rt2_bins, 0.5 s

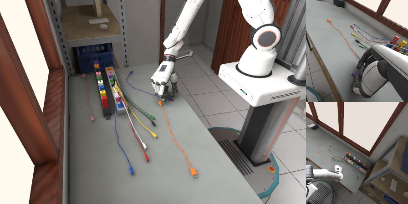R 470 -83 7, -15 24 -96, 85 53 0, 11, tips 24 44 154, 25 90 156, 9 61 105, -14 57 94, -30 55 84. Base. Camera 825 720 651, -25 -76 -61, -95 31 0

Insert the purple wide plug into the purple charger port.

0 143 107 163 122 129 176 233 128 128 128 127 128 128 128 128 128 128 128 128 128 128 128 128 128 128
